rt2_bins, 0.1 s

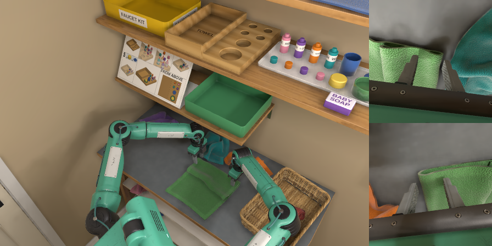R 676 -6 35, 0 7 -100, -100 4 1, 46. L 675 226 38, -1 -7 -100, 100 -1 -1, 44. Base. Camera -155 -385 1362, 54 45 -71, 61 -79 -4

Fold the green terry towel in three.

0 128 128 125 128 128 128 149 128 127 125 128 128 128 153 128 128 128
